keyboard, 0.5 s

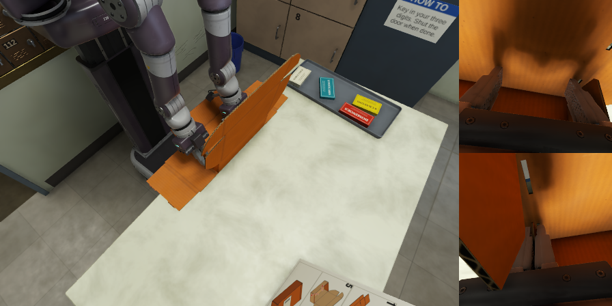R -90 691 380, 34 89 -29, 64 0 77, 7. L 39 700 514, 30 92 -24, 62 0 78, 94. Base. Camera 1519, -1 86 51, 100 1 0

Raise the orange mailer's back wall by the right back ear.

R> f6 x1
